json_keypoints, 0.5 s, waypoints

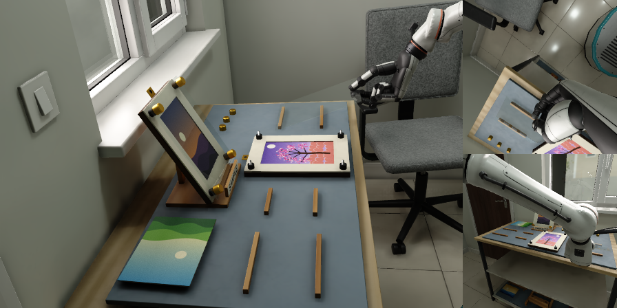R 541 -476 108, 97 -10 -23, -23 2 -97, 0, tips 22 57 175, 33 76 176, 8 76 175, -15 61 80, -32 59 72. Base. Camera 771 889 632, 11 -88 -47, -99 -8 -10
{"arm": {"points": [425.2, -463.1, 135.7, 543.6, -475.8, 117.5, 539.0, -475.3, 98.1], "thumb": [21.8, 57.4, 174.5], "index": [33.4, 76.2, 176.2], "middle": [7.9, 76.3, 174.8], "ring": [-14.6, 60.6, 79.8], "little": [-31.6, 59.1, 72.5]}, "base": [0.0, 0.0, 0.000]}

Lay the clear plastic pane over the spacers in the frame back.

{"arm": {"points": [447.4, -401.6, 163.7, 567.1, -414.4, 167.9, 566.1, -414.3, 147.6], "thumb": [24.2, 79.0, 165.6], "index": [31.4, 68.2, 172.9], "middle": [7.6, 68.2, 170.8], "ring": [-14.9, 60.9, 79.6], "little": [-30.6, 59.1, 72.9]}, "base": [0.1, -0.1, 0.000]}
